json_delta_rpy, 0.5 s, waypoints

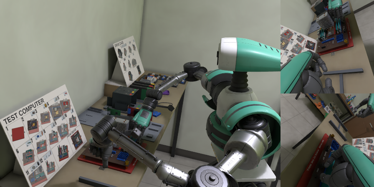R 406 -154 885, 19 -2 -98, 26 96 3, 7, tips 15 31 125, 16 62 126, 6 43 74, -10 41 65, -21 39 59. L 526 195 966, 0 0 -100, -18 98 0, 8, tips 17 -31 106, 18 -64 108, 6 -44 74, -10 -40 66, -22 -39 60. Base. Camera 434 1057 1565, -1 -94 -35, -99 -3 10

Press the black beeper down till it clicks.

{"right": {"position": {"x": 1.5, "y": -0.1, "z": -13.7}, "thumb": {"thumb_x": -0.7, "thumb_y": -0.8, "thumb_z": 0.0}, "index": {"index_x": -0.4, "index_y": -0.5, "index_z": -0.1}, "middle": {"middle_x": -0.1, "middle_y": 0.1, "middle_z": 0.2}, "ring": {"ring_x": 0.0, "ring_y": 0.0, "ring_z": -0.4}, "little": {"little_x": 0.4, "little_y": 0.1, "little_z": 0.1}}, "left": {"position": {"x": 0.2, "y": 0.2, "z": -0.2}, "thumb": {"thumb_x": -0.6, "thumb_y": 0.4, "thumb_z": 0.0}, "index": {"index_x": -0.1, "index_y": -0.1, "index_z": 0.3}, "middle": {"middle_x": 0.0, "middle_y": -0.3, "middle_z": -0.4}, "ring": {"ring_x": 0.0, "ring_y": -0.1, "ring_z": -0.4}, "little": {"little_x": 0.2, "little_y": -0.4, "little_z": -0.4}}, "base": {"forward": 0.1, "left": 0.1, "turn_left": 0.0}}
